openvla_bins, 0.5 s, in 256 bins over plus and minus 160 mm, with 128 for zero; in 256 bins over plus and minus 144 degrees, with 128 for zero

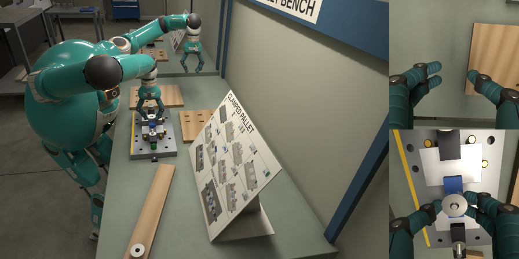R -184 -56 1086, -3 83 56, 99 -5 13, 27, tips 0 -23 145, 12 21 147, -12 20 146. L -14 -311 1318, -4 82 57, -98 7 -17, 36, tips 0 28 146, 12 -26 146, -12 -26 147. Base. Camera 663, 3 -83 -56

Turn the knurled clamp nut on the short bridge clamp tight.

128 128 128 127 168 156 24 128 127 129 128 129 129 128 129 128 128 128 128 128 128 128 74 128 128 128 128 128 128 128 128 128 128 128 128
